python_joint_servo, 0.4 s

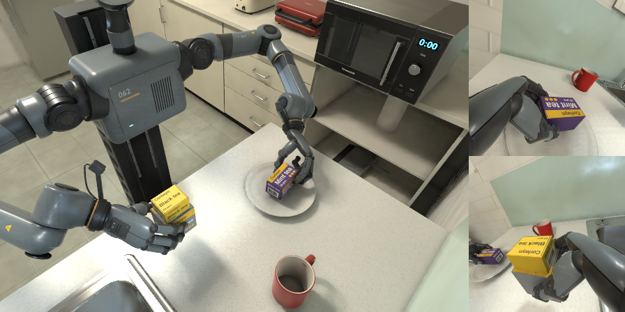R joints -10 89 5 119 -60 32 -155, 483 -181 109, 0 78 -63, 100 0 1, 56, tips 17 8 124, 27 81 125, 6 81 124, -16 81 121. L joints 24 87 -38 112 -70 16 -143, 553 158 47, 12 -81 -57, -99 -14 1, 45, tips 16 -16 124, 26 -77 125, 6 -77 125, -14 -43 56. Torso joints 579. Camera 832 -328 682, -50 49 -72, 69 72 1
right.servo_j([-0.173, 1.547, 0.090, 2.082, -1.055, 0.565, -2.698])
right.gripper.move(0.056)
right.move_thumb(0.017, 0.008, 0.124)
right.move_index(0.027, 0.081, 0.125)
right.move_middle(0.006, 0.081, 0.124)
right.move_ring(-0.016, 0.081, 0.121)
left.servo_j([0.422, 1.512, -0.659, 1.948, -1.213, 0.284, -2.496])
left.gripper.move(0.045)
left.move_thumb(0.016, -0.016, 0.124)
left.move_index(0.026, -0.077, 0.125)
left.move_middle(0.006, -0.077, 0.125)
left.move_ring(-0.014, -0.043, 0.056)
torso.move(0.579)

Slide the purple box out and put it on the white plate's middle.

right.servo_j([-0.174, 1.547, 0.093, 2.083, -1.055, 0.565, -2.698])
right.gripper.move(0.042)
right.move_thumb(0.018, 0.023, 0.123)
right.move_index(0.026, 0.071, 0.124)
right.move_middle(0.006, 0.076, 0.124)
right.move_ring(-0.016, 0.078, 0.120)
left.servo_j([0.410, 1.494, -0.666, 1.940, -1.222, 0.274, -2.508])
left.gripper.move(0.030)
left.move_thumb(0.018, -0.032, 0.121)
left.move_index(0.025, -0.069, 0.124)
left.move_middle(0.006, -0.068, 0.123)
left.move_ring(-0.013, -0.043, 0.056)
